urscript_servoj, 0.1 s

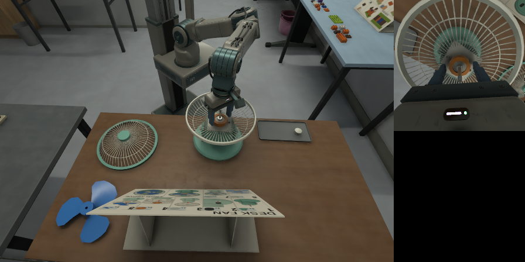R joints -10 68 -90 76 68 95 124, 582 -284 908, 0 0 -100, -19 -98 0, 66. Torso joints 392. Base. Camera 873 -644 1430, -46 39 -79, 68 74 -3
servoj([-0.1695, 1.1833, -1.5675, 1.3211, 1.1945, 1.6581, 2.1658])
rq_move(102)
set_torso([0.392])
set_base([0.000, 0.000, 0.0000])

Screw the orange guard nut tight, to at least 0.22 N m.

servoj([-0.1651, 1.1404, -1.5050, 1.3101, 1.1286, 1.6202, 1.7034])
set_base([0.000, 0.000, 0.0002])
